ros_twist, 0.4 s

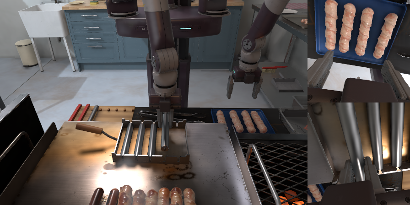R 458 -2 166, -1 0 -100, 0 -100 0, 23. L 228 310 136, 0 0 -100, 1 -100 0, 94. Base. Camera 1025 13 625, -83 -7 -55, -7 100 -3

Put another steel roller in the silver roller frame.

right_twist: {linear: {x: 0.003, y: -0.001, z: -0.065}, angular: {x: 0.00, y: 0.00, z: 0.00}}
right_gripper: {position: 0.000}
left_twist: {linear: {x: 0.000, y: 0.000, z: 0.000}, angular: {x: 0.00, y: 0.00, z: 0.00}}
left_gripper: {position: 0.094}
cmd_vel: {linear: {x: 0.000, y: 0.000}, angular: {z: 0.000}}
